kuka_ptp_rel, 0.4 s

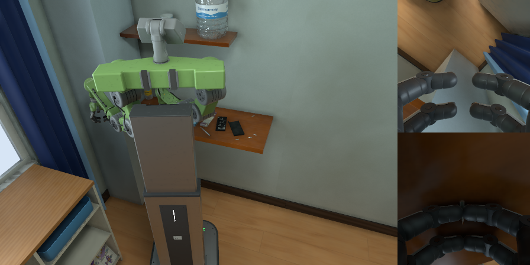R joints -35 28 26 35 145 108 -49, 525 117 917, 1 0 -100, -65 -76 0, 0, tips 18 -8 130, 18 6 130, -18 6 130, -18 -6 130. L joints 45 -15 74 60 105 165 -11, 368 485 1069, 1 0 -100, -34 94 0, 14, tips 18 15 131, 18 -14 130, -18 -14 130, -18 15 130. Torso joints 841. Base. Camera -1094 -211 2093, 79 5 -61, 3 -100 -4

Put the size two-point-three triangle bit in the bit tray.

R: PTP_REL {A1 0.04, A2 -2.30, A3 3.28, A4 2.03, A5 -2.12, A6 3.71, A7 1.84}
R: SET_thumb({thumb_x 0.0, thumb_y 1.1, thumb_z -1.1})
R: SET_index({index_x 0.0, index_y -1.5, index_z -1.6})
R: SET_middle({middle_x 0.0, middle_y -1.5, middle_z -1.2})
R: SET_ring({ring_x 0.0, ring_y 1.7, ring_z -1.2})
L: PTP_REL {A1 0.06, A2 -0.21, A3 0.17, A4 0.08, A5 -0.01, A6 0.03, A7 -0.08}
L: GRIP(14.0)
